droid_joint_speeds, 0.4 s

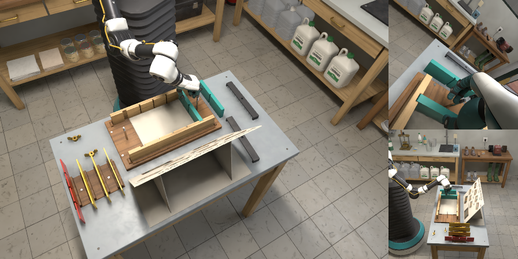R joints 34 21 85 53 -98 -55, 543 -279 97, 3 -1 -100, 45 89 1, 28, tips 15 25 124, 23 68 126, 7 68 126, -10 41 65, -21 40 59. Torso joints 391. Base. Camera 1000 -880 970, -32 46 -83, 79 61 4

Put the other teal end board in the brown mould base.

[0.13, -0.49, -0.12, -0.43, -0.09, -0.02, 0.71, 0.000, 0.000, 0.000, 0.000, 0.000, 0.000, 0.000, 0.000, 0.000, 0.000, -0.002, 0.003, 0.001, -0.003, 0.004, 0.000, 0.000, 0.000, 0.000]
